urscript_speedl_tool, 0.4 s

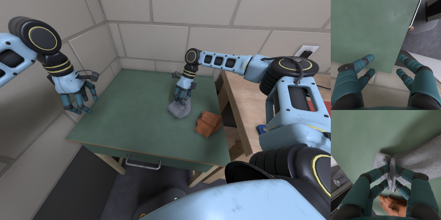R 73 425 432, -25 92 -30, 64 39 67, 0, tips 19 3 129, 19 20 129, -19 19 129, -19 2 129. L -292 304 293, -1 100 0, 9 0 -100, 49, tips 18 32 131, 19 -32 131, -19 -33 131, -19 33 131. Base. Head -24 49. Camera 626, 0 75 66, 100 0 0

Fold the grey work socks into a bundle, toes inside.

speedl(in_tool([-0.004, 0.029, 0.014, 0.06, 0.01, -0.07]), a=5) # right
rq_move(255) # right
set_thumb([0.000, 0.000, 0.000]) # right
set_index([0.000, 0.000, 0.000]) # right
set_middle([0.000, 0.000, 0.000]) # right
set_ring([0.000, 0.000, 0.000]) # right
speedl(in_tool([0.000, 0.000, 0.000, 0.00, 0.00, 0.00]), a=5) # left
rq_move(143) # left
set_thumb([0.000, 0.000, 0.000]) # left
set_index([0.000, 0.000, 0.000]) # left
set_middle([0.000, 0.000, 0.000]) # left
set_ring([0.000, 0.000, 0.000]) # left
set_base([0.000, 0.000, 0.000])
set_head([0.00, 0.00])
